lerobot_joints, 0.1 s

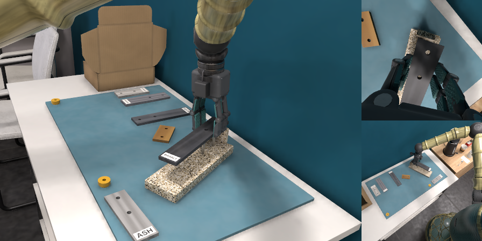R joints 145 56 16 105 -72 -61 -144, 684 -517 120, 4 -6 -100, -17 -98 5, 50. Torso joints 598. Base. Camera -57 -766 515, 82 37 -45, 43 -90 5
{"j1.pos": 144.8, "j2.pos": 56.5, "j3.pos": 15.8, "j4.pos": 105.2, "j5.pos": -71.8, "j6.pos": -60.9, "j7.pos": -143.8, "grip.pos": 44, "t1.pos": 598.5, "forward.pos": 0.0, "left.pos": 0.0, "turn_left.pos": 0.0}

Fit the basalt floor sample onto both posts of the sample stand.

{"j1.pos": 144.2, "j2.pos": 56.0, "j3.pos": 16.1, "j4.pos": 105.1, "j5.pos": -71.6, "j6.pos": -60.6, "j7.pos": -143.6, "grip.pos": 34, "t1.pos": 598.5, "forward.pos": 0.3, "left.pos": 0.0, "turn_left.pos": 0.0}
